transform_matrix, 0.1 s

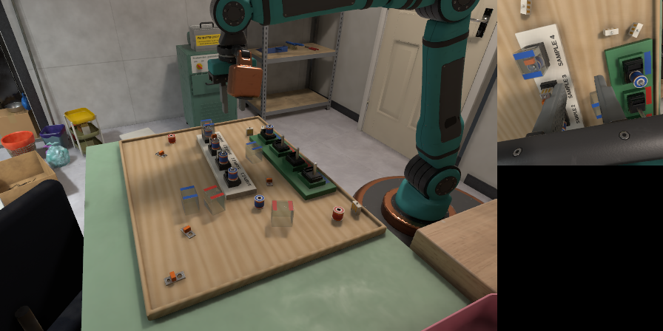R 771 76 961, 0 0 -100, -97 -26 0, 35. Camera 816 833 1263, -9 -84 -54, -99 11 0
matrix: 0.255 -0.967 -0.004 0.771 -0.967 -0.255 0.003 0.076 -0.004 0.003 -1.000 0.961; gripper: 0.035

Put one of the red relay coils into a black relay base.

matrix: 0.255 -0.967 0.000 0.852 -0.967 -0.255 0.001 0.063 -0.001 0.000 -1.000 0.957
